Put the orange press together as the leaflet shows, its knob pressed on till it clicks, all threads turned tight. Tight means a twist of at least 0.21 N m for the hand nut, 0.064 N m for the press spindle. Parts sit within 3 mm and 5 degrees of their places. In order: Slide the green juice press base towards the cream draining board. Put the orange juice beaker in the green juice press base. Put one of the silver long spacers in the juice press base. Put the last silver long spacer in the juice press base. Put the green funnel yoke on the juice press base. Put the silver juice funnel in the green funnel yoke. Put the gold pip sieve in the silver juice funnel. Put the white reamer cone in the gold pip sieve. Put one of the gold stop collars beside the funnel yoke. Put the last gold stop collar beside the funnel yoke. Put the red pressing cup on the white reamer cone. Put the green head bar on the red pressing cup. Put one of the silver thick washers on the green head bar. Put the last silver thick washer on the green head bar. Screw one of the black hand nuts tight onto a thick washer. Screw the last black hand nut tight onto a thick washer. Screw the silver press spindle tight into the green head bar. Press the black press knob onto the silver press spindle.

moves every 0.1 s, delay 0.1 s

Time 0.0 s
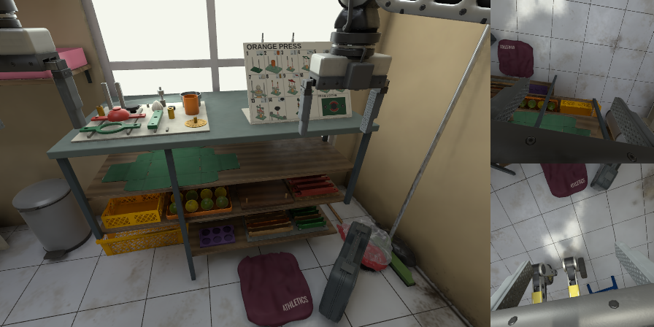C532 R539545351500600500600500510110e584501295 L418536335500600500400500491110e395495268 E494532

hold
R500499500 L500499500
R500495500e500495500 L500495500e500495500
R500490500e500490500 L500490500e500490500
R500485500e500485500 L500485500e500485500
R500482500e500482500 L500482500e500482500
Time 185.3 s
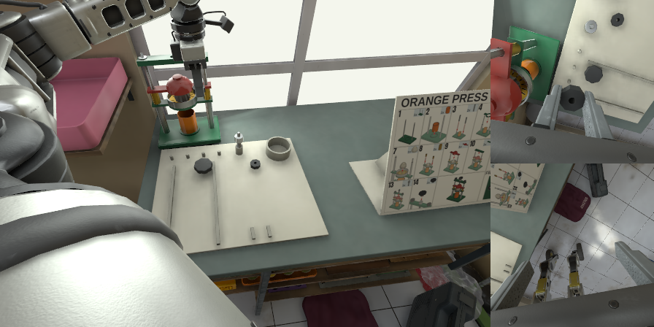C548 R614538284500600500575500434110e604496214 L470577385500600500524500403029e419534335 E541548

L496476523500489500500
L489482523501487500500
L488487523501485500500
L491490523501483500500
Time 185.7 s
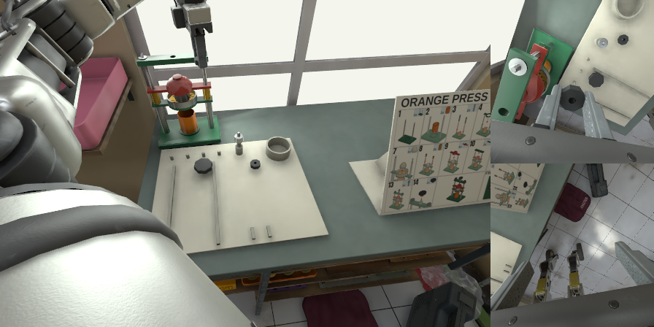C548 R614538284500600500575500434110e604496214 L470566396500600500541500409029e429532340 E541548

L494490524500483500500
L497491523500483501500
L499492520501485501500
L500494515501488500500
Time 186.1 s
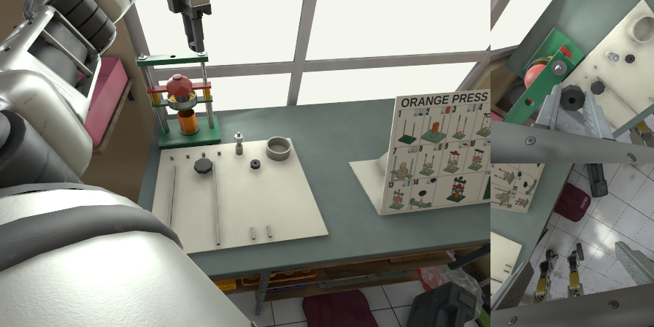C548 R614538284500600500575500434110e604496214 L467561406500600499563499422029e439528343 E541548

L500496510500492500500
L500498505
L501499502501499500500
hold
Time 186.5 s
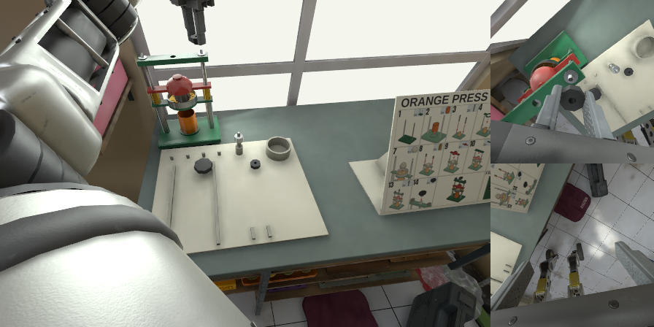C548 R614538284500600500575500434110e604496214 L467559410500600500572500431029e446525344 E541548

L500500500500500500500
L500500500
hold
hold
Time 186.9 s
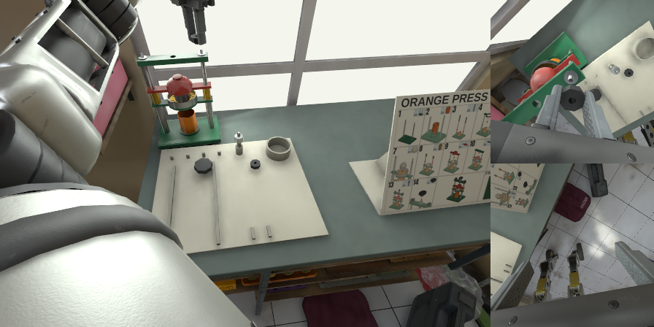C548 R614538284500600500575500434110e604496214 L467559411500600500572500431029e446525344 E541548

hold
hold
L500501500
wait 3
L502503505
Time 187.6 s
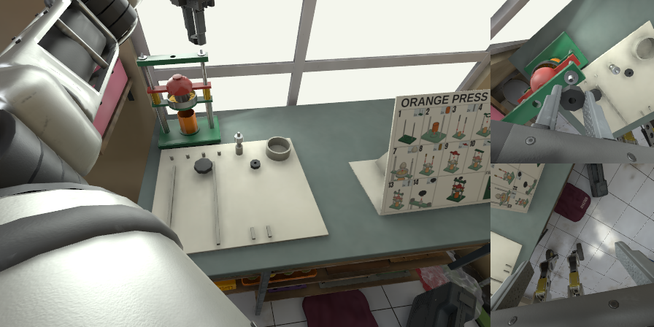C548 R614538284500600500575500434110e604496214 L467559411500600500572500431029e446525344 E541548

L503507510
L503510507
L501510503
L499510500
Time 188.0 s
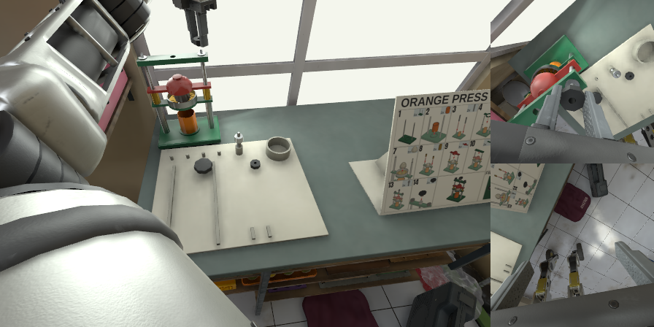C548 R614538284500600500575500434110e604496214 L468562413500600500572500431029e451524345 E541548

L500509500
L500506500
L500503500
hold
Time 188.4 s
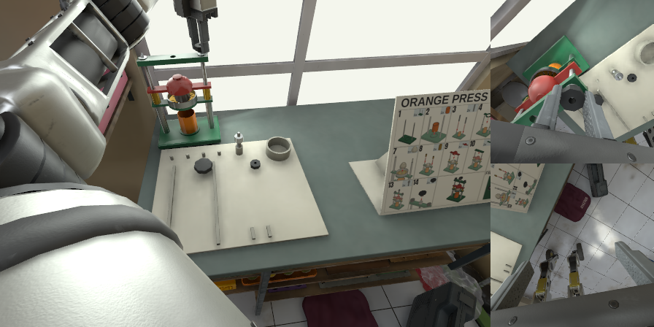C548 R614538284500600500575500434110e604496214 L468566413500600500572500431029e449527345 E541548

hold
L500501500500523500500
L500501500500546500500
L499501500500555500500
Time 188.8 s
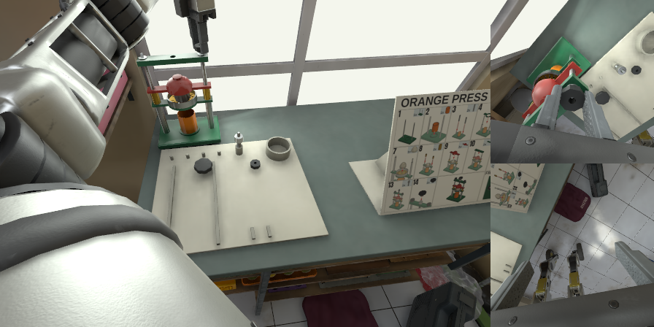C548 R614538284500600500575500434110e604496214 L468566413500600500554500416029e449527345 E541548

L499501500500556500500
L499501500500556500500
L500501500500555501500e499495500
L499501500500555501500
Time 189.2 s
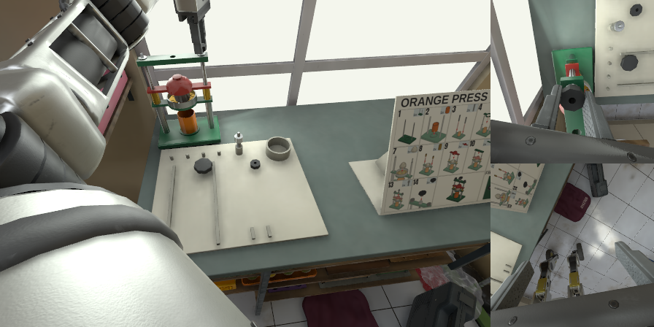C548 R614538284500600500575500434110e604496214 L468566413500600500474500403029e449527345 E541548

L499501500500556500500
L499501500500556500500
L500501500500556501500
L500501500500555501500
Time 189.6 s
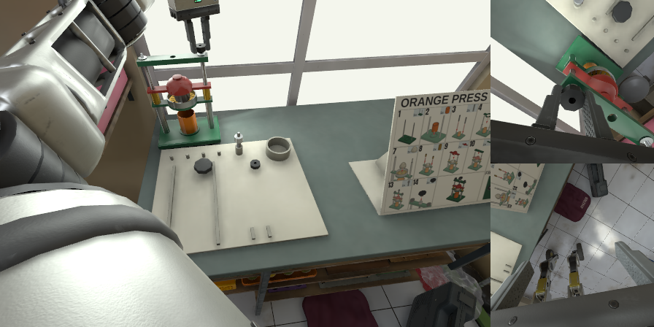C548 R614538284500600500575500434110e604496214 L468566413500600500411500455029e449526345 E541548

L500501500500555500500
L500501500500556500500
L500501500501556500500
L500501500501556500500
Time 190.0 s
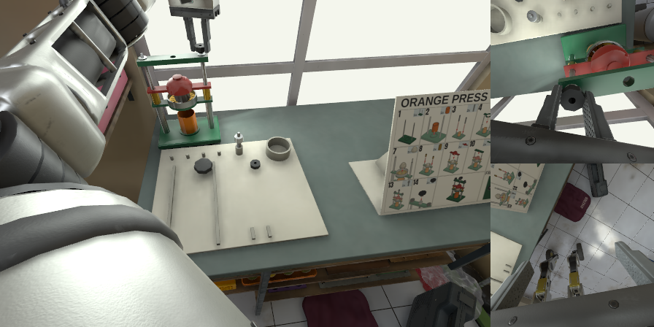C548 R614538284500600500575500434110e604496214 L468566413500600500407500536029e449526345 E541548

L500501500500556500500
L500501500500556500500e500496500
L500501500501556500500
L500501500500556500500
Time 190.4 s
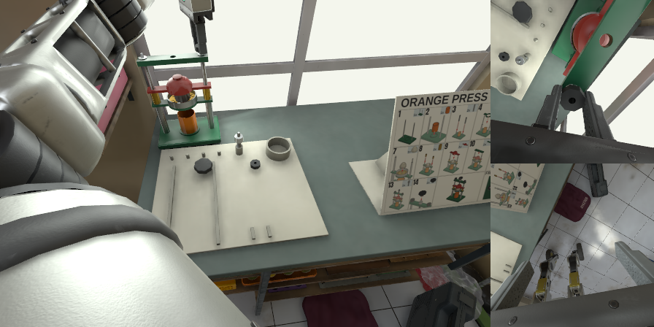C548 R614538284500600500575500434110e604496214 L468566413500600500474500597029e449525345 E541548

L500501500500555500500
L500501500501555500500
L500501500500556500500
L500501500500556500500
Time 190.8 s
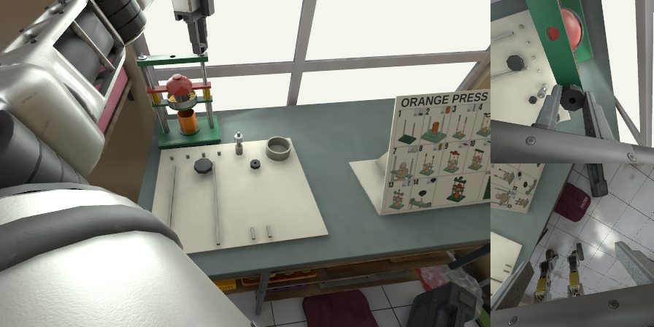C548 R614538284500600500575500434110e604496214 L468566413500600500545500589029e449525345 E541548

L500501500500556500500
L500501500500556500500
L500501500500552500500
L500501500500532500500
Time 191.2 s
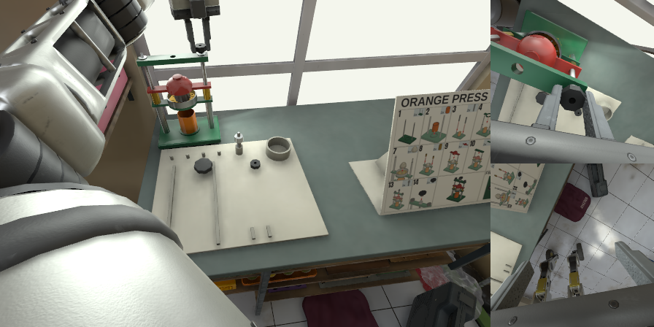C548 R614538284500600500575500434110e604496214 L468566413500600500596500526029e449525345 E541548

L500501500500511500500
L500501500500502500500
hold
L500501500500499500510
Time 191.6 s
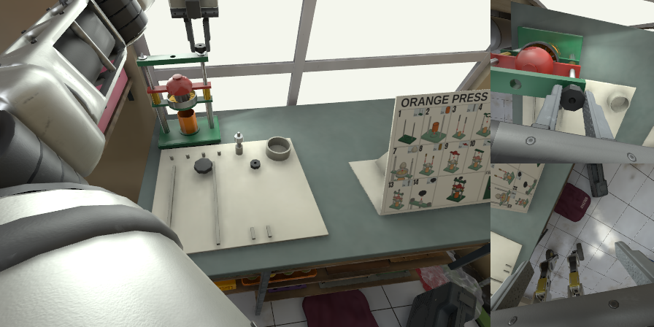C548 R614538284500600500575500434110e604496214 L468566413500600500600500507029e449525345 E541548

hold
L500500500500495500500
L500499500500476500500e498496498
L500499500500456500500
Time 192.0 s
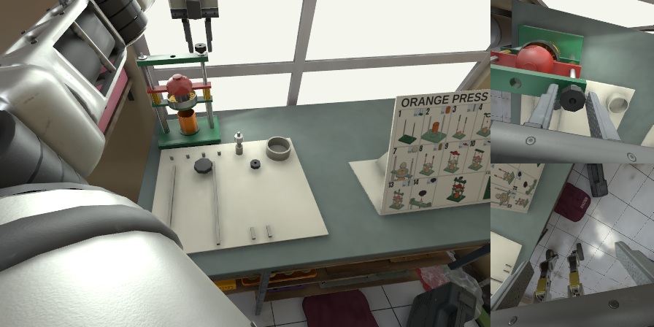C548 R614538284500600500575500434110e604496214 L468566413500600500599500515039e449525345 E541548

L500500500500446500500
L500500500500444500500
L500500500500445500500
L500500500500445500500
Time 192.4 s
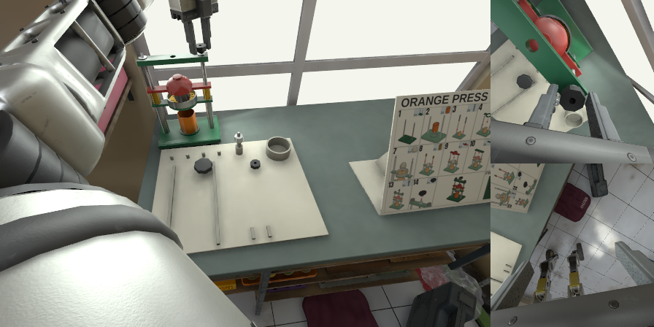C548 R614538284500600500575500434110e604496214 L468566413500600500558500581039e449525345 E541548

L500500500500444500500
L500500500500444500500
L500500500500445500500
L501500500500445500500e499499499
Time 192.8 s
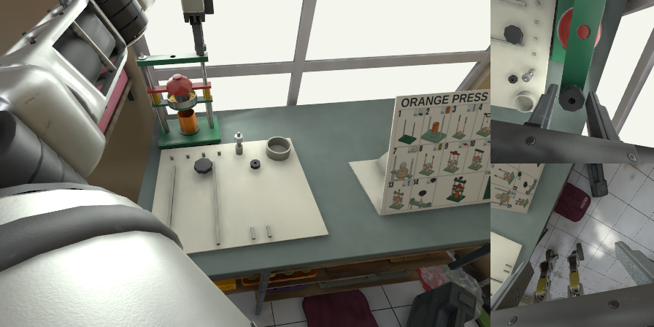C548 R614538284500600500575500434110e604496214 L468566413500600500479500598039e449525345 E541548

L500500500500444500500
L500500500500444500500
L500501500500444500500
L500500500500444500500
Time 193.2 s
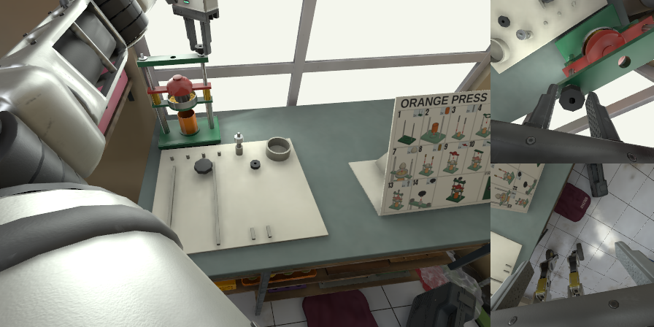C548 R614539284500600500575500434110e604497214 L468566413500600500413500550039e449526345 E541548

L500500500500445500500
L500500500500445500500e499499499
L500500500500444500500
L500500500500444500500
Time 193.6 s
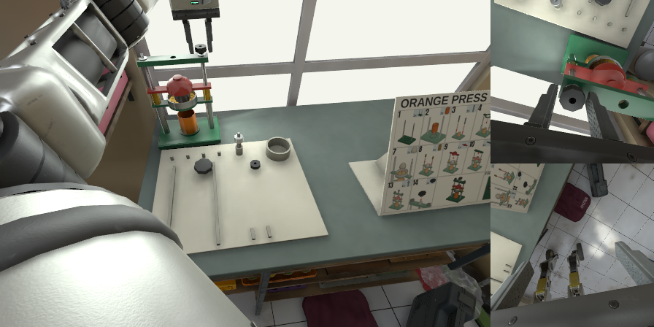C548 R614539284500600500575500434110e604497214 L468566413500600500405500469039e449526345 E541548

L500501500500445500500
L500500500500445500500
L500500500500444500500
L500500500500444500500e498499498
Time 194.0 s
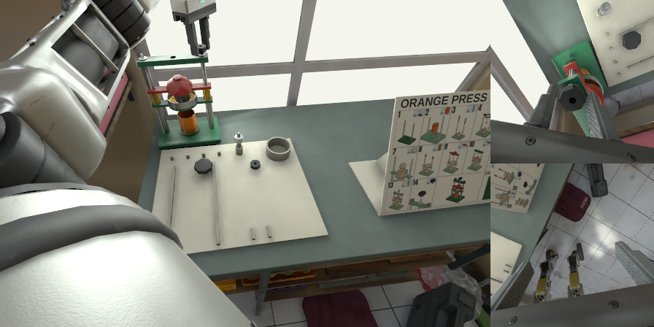C548 R614539284500600500575500434110e604497214 L468567413500600500469500405039e450527345 E541548

L500500500501445500500
L500499500501445500500
L500500500500444500500
L500500500500447500500
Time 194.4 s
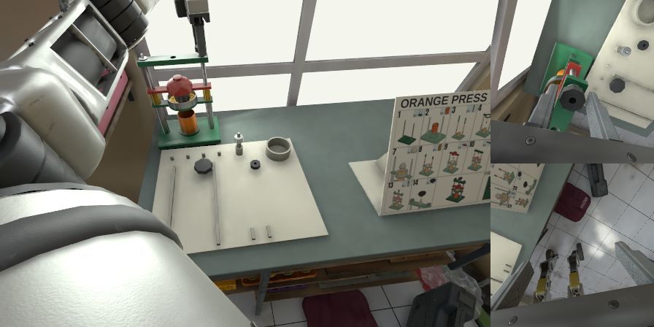C548 R614539284500600500575500434110e604497214 L468566413500600500550500413039e450527345 E541548

L500500500500465500500
L500500500500484500480
hold
L500500500500503500500
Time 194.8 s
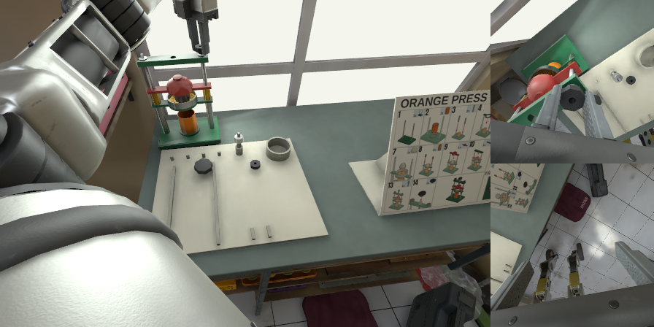C548 R614539284500600500575500434110e604497214 L468566413500600500576500435029e450527345 E541548

L500501500500523500500
L500501500500544500500
L500501500500554500500
L500501500500556500500e498496500
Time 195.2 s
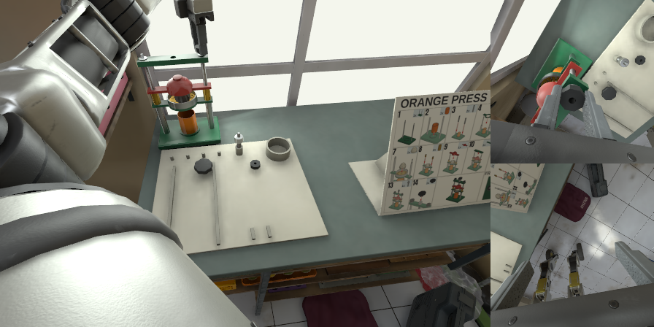C548 R614539284500600500575500434110e604497214 L468566413500600500541500409029e450527345 E541548

L500501500500556500500
L500501500500555500500
L500501500500555500500
L500501500500556500500
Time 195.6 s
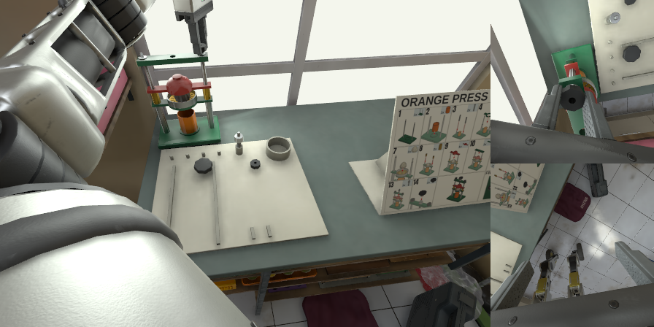C548 R614538284500600500575500434110e604496214 L468566413500600500460500408029e449526345 E541548

L500501500500556500500
L500501500500556500500
L500501500500556500500
L500501500500555500500
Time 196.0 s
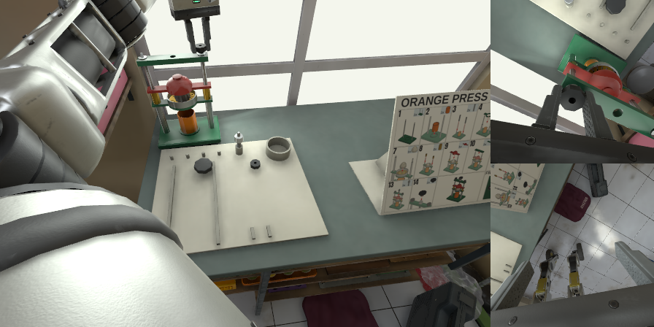C548 R614538284500600500575500434110e604496214 L468566413500600500405500469029e449526345 E541548

L500501500500555500500
L500501500500556501500e499495500
L500501500500556501500
L500501500500556500500
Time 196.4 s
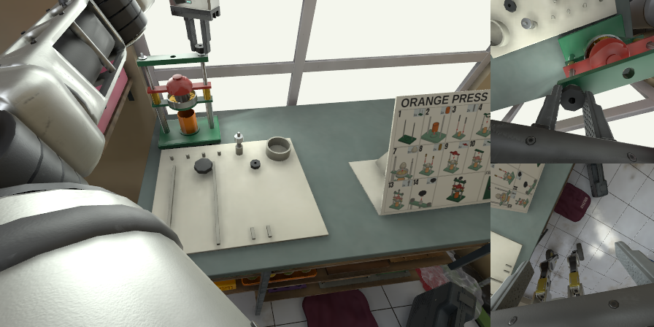C548 R614538284500600500575500434110e604497214 L468566413500600500413500550029e449526345 E541548

L500501500500556500500
L500501500500556500500
L500501500500555500500
L500501500501555500500
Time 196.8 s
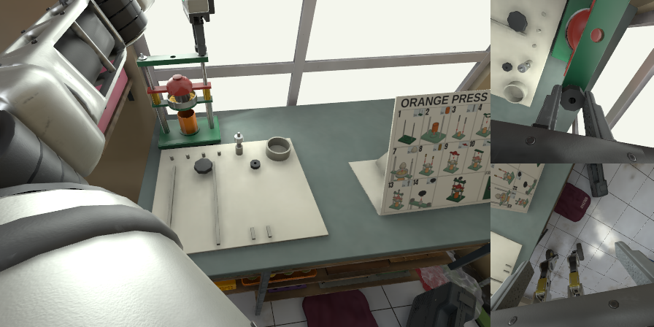C548 R614538284500600500575500434110e604497214 L468566413500600500479500598029e449525345 E541548

L500501500501556500500
L500501500500556500500
L500501500500556500500
L500501500501556500500
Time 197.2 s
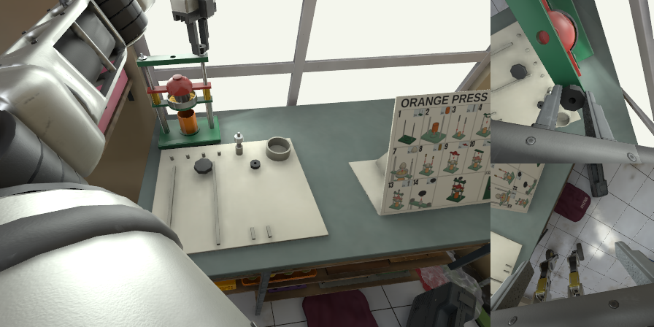C548 R614538284500600500575500434110e604497214 L468566413500600500559500581029e449525345 E541548

L500501500500556500500
L500501500500552500500e498496499
L500501500500532500500
L500500500500511500500
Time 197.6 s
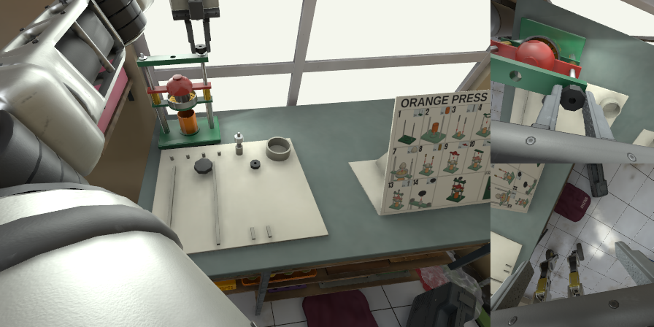C548 R614538284500600500575500434110e604497214 L468567413500600500599500517029e449525345 E541548

hold
hold
L500500500500500500510
L500500500500496500500
L500500500500476500500
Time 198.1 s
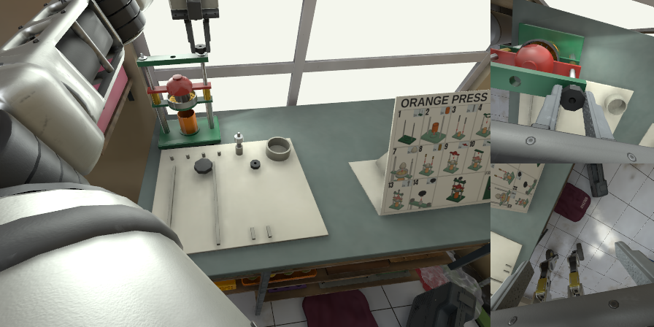C548 R614538284500600500575500434110e604497214 L468566413500600500599500513037e449525345 E541548

L500500500500456500500
L500500500500446500500
L500500500500444500500
L500501500500444500500
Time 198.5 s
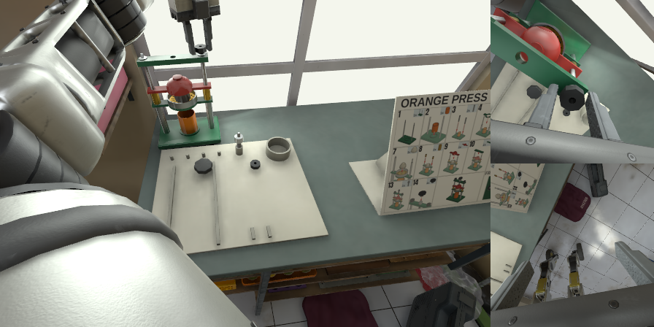C548 R614538284500600500575500434110e604497214 L468566413500600500578500563039e449525345 E541548

L500501500500445500500
L499500500500445500500
L500499500500444500500
L500500500500444500500
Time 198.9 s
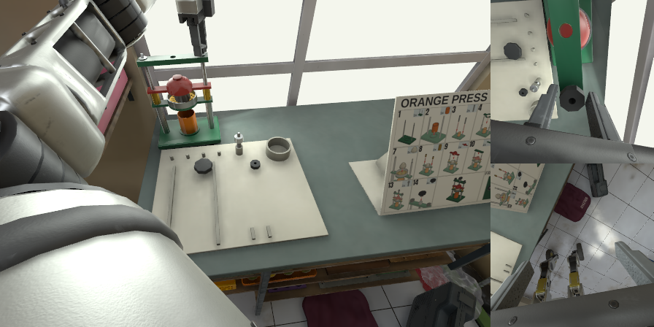C548 R614538284500600500575500434110e604497214 L468567413500600500505500600039e449526345 E541548

L500500500500445500500e499497500
L500500500500445500500
L500500500500444500500
L500501500500444500500
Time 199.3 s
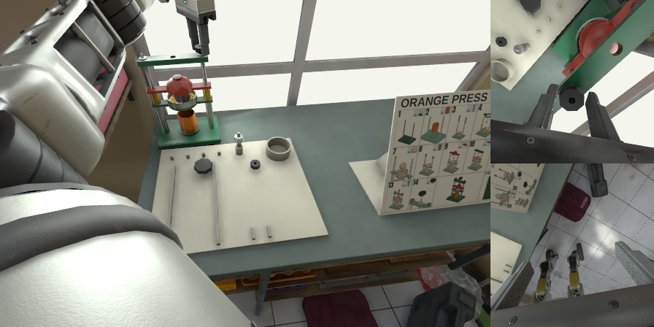C548 R614538284500600500575500434110e604497214 L468566413500600500429500571039e449525345 E541548

L500500500500444500500
L500500500500444500500
L500500500500445500500
L500500500500445500500
